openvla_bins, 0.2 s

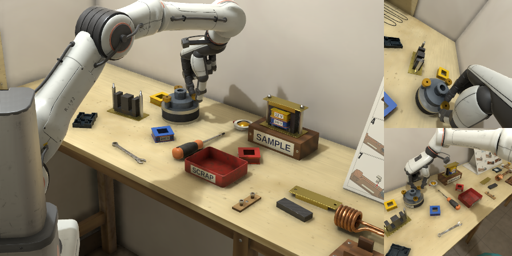R 11 -101 1855, 1 90 44, -46 -39 80, 8, tips 22 47 176, 22 88 178, 9 64 89, -15 60 80, -31 59 72. Base. Camera 799, 1 -90 -43

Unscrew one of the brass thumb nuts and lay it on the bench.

128 128 128 128 127 127 0 128 128 128 128 128 128 128 128 128 128 128 128 128 128 128 128 128 128
